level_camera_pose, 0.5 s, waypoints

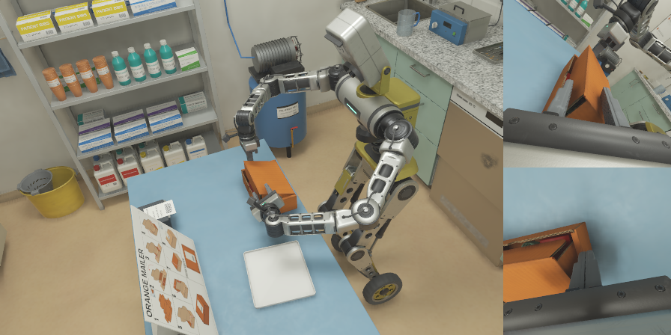R -129 1083 1245, 0 98 -17, -29 17 94, 0. L -85 1052 1050, -21 17 96, 85 -45 27, 45. Base. Camera 1165, -8 66 75, 99 11 0
R468771561500598483471517594000 L479763512479517596585455527045 B500500500

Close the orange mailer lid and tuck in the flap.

R468773561500599484471516594005 L475769512472520594595490531044
